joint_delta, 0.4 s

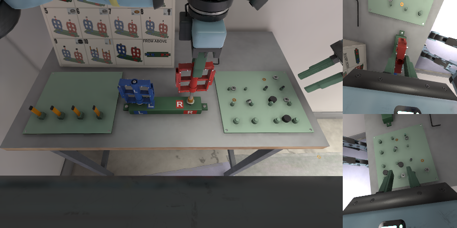R joints 127 74 -104 92 -50 74 -80, 492 -369 93, 0 62 -79, 100 1 1, 36. L joints 132 3 -90 84 -77 92 -9, 469 -58 167, 0 0 -100, -100 0 0, 22. Torso joints 377. Base. Head 0 60. Camera 191 0 436, 50 0 -87, 0 -100 0

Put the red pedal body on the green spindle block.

L492501494505493493502478 E500500
